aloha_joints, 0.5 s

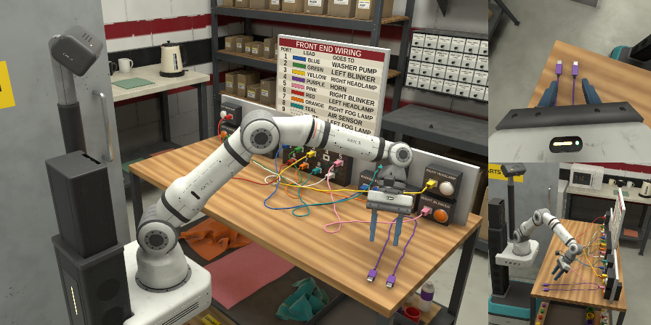R joints 43 39 68 -31 87 117, 423 -493 89, -49 -24 -84, -43 90 0, 48. Torso joints 362. Base. Camera -522 -926 748, 64 65 -41, 71 -70 0
[0.749, 0.679, 1.192, -0.534, 1.511, 2.049, 0.43, 0.362, 0.000, 0.000, 0.000]

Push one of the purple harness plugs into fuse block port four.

[0.794, 0.699, 1.243, -0.506, 1.502, 2.174, 0.43, 0.362, 0.000, 0.000, 0.000]
